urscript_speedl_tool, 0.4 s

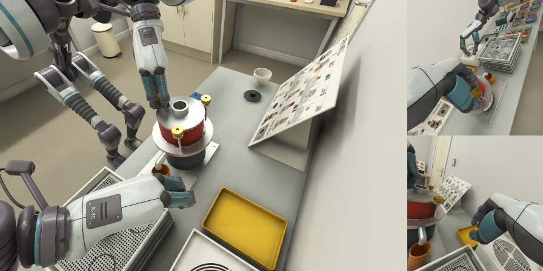R -62 360 135, 36 88 32, 89 -43 16, 15, tips 21 40 153, 30 76 154, 6 75 154. L -124 321 400, -1 100 0, -36 0 93, 36, tips 21 -30 153, 34 -86 154, 9 -87 155. Base. Camera 540, 0 77 63, 100 -1 0

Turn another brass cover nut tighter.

speedl(in_tool([0.000, 0.000, 0.000, 0.00, 0.00, 0.00]), a=5) # right
rq_move(223) # right
set_thumb([0.000, 0.000, 0.000]) # right
set_index([0.000, 0.000, 0.000]) # right
set_middle([0.000, 0.000, 0.000]) # right
speedl(in_tool([0.001, -0.001, 0.000, 0.00, 0.00, -0.94]), a=5) # left
rq_move(187) # left
set_thumb([0.000, -0.007, 0.000]) # left
set_index([0.000, 0.005, 0.000]) # left
set_middle([0.000, 0.010, -0.003]) # left
set_base([0.000, 0.000, 0.000])
